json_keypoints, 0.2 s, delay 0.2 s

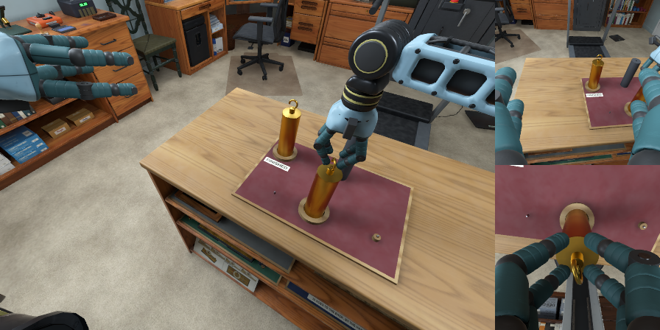R 502 -105 213, 0 0 -100, -22 -98 0, 13, tips 19 -15 131, 19 14 131, -19 14 131, -19 -15 131. L 403 286 421, 83 -47 -29, -47 -88 7, 112, tips 19 66 131, 19 -66 131, -19 -66 131, -19 66 131. Camera 130 17 562, 66 13 -74, 20 -98 0
{"right": {"points": [502.4, -104.7, 332.8, 505.7, -89.1, 212.7, 498.6, -121.4, 212.8], "thumb": [18.9, -15.3, 131.1], "index": [18.6, 14.0, 131.1], "middle": [-18.6, 14.1, 130.8], "ring": [-18.6, -15.5, 130.7]}, "left": {"points": [302.5, 342.2, 456.5, 371.8, 228.2, 425.9, 433.5, 344.2, 416.9], "thumb": [18.6, 66.1, 131.0], "index": [18.6, -66.2, 131.0], "middle": [-18.6, -66.2, 131.0], "ring": [-18.6, 66.2, 131.0]}}

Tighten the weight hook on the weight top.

{"right": {"points": [498.4, -88.8, 332.0, 483.0, -70.9, 212.0, 513.7, -107.9, 212.1], "thumb": [18.9, -22.5, 131.5], "index": [18.6, 21.4, 131.3], "middle": [-18.6, 21.3, 131.0], "ring": [-18.6, -21.1, 130.9]}, "left": {"points": [302.3, 342.1, 456.4, 372.0, 228.3, 425.8, 433.3, 344.5, 416.8]}}
